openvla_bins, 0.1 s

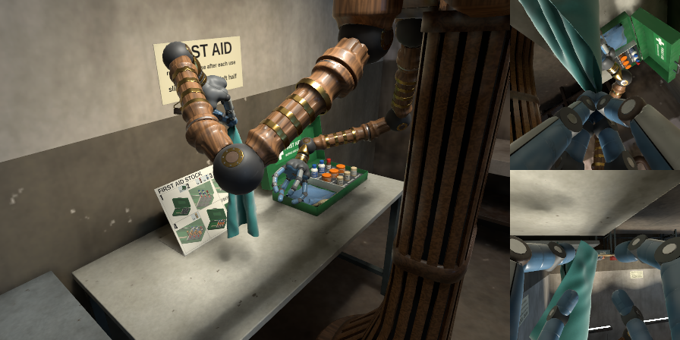R 130 105 1464, -40 77 -50, 39 -36 -85, 69, tips 0 -45 179, 44 0 179, 0 44 179, -44 0 179. L -83 -170 1161, 46 50 74, -82 -8 56, 0, tips 0 9 181, 10 0 184, 0 -10 184, -9 0 183. Base. Camera 1678, -5 -92 -40

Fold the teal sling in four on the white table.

124 131 125 122 125 131 91 128 128 128 128 128 128 128 128 128 128 128 128 128 126 128 129 132 132 0 128 128 128 128 128 128 128 128 128 128 128 128 128 128 128
